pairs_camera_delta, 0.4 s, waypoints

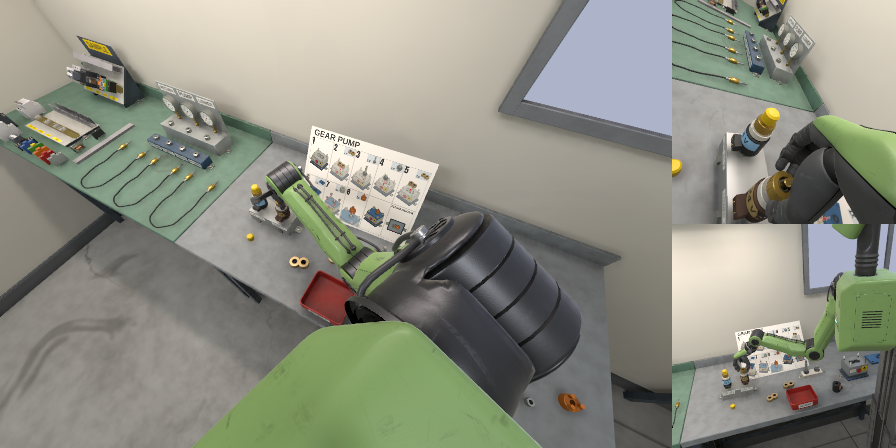R -183 -75 793, -1 53 85, -45 -76 47, 34, tips 15 22 124, 24 72 125, 6 70 125, -10 40 66. Head -43 58. Camera 1658, 0 -54 -84

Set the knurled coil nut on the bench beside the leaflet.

position x=+2 y=-1 z=+0 rotation rx=-0.2 ry=+0.1 rz=+0.1 grip=-9 thumb thumb_x=+0 thumb_y=+5 thumb_z=+0 index index_x=+0 index_y=-7 index_z=+0 middle middle_x=+1 middle_y=-3 middle_z=+0 ring ring_x=+0 ring_y=+0 ring_z=+0 | head pan=+0.1 tilt=+0.0
